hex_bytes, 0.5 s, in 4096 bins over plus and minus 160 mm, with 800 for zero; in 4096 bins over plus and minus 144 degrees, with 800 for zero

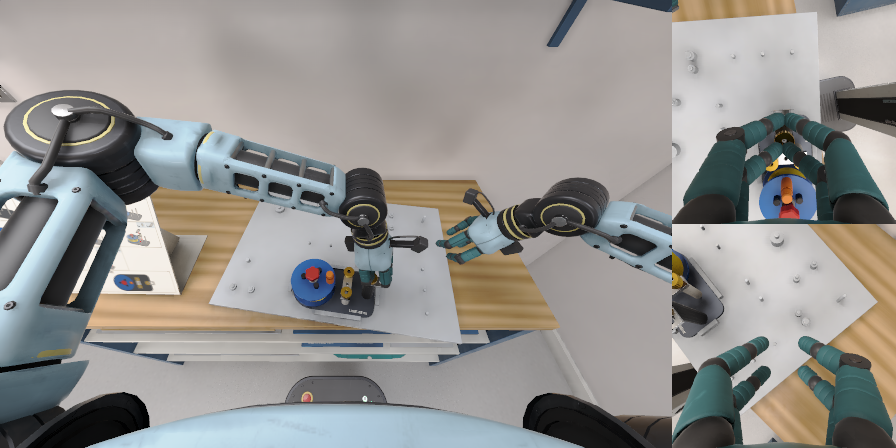R 269 437 288, -30 90 31, 73 1 68, 30, tips 19 -23 131, 19 23 131, -19 23 131, -19 -23 131. L 93 442 214, 25 97 -6, -22 0 -97, 0, tips 18 7 130, 19 -6 130, -19 -8 130, -19 5 130. Base. Head 0 52. Camera 581, 0 78 62, 100 0 0

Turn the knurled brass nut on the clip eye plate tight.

7FE7FC7FC800800800BA98008008008008008008008008008008008007A475F7DE8F0802496FFF80080080080080080080080F7FB800800800800800800800800
